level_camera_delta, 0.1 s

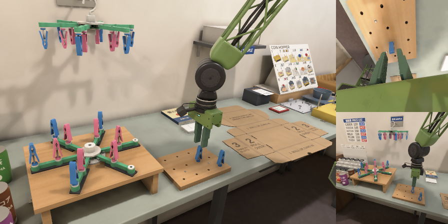R 136 416 707, 0 100 0, -54 0 84, 25. Base. Camera 497, 3 40 92, 100 -7 0

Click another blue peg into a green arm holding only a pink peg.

R500513500 B500500500
